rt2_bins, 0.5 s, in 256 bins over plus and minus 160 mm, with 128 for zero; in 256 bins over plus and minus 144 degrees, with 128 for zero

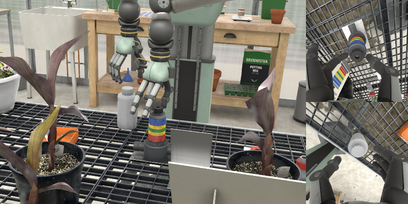R 352 -160 949, -1 0 -100, 72 -70 -1, 78, tips 0 -48 145, 23 47 146, 0 47 147, -23 46 147. L 552 -5 923, 0 0 -100, -91 42 0, 42, tips 0 31 145, 23 -91 138, 0 -29 146, -23 -93 137. Base. Camera 1621 217 1337, -92 -20 -34, -23 97 4

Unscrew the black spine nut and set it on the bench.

0 128 128 128 128 128 128 97 128 128 128 128 128 128 128 128 128 128 128 128 128 128 128 128 128 72 169 128 128 128 128 123 124 128 128 128 128 123 124 128 128 128
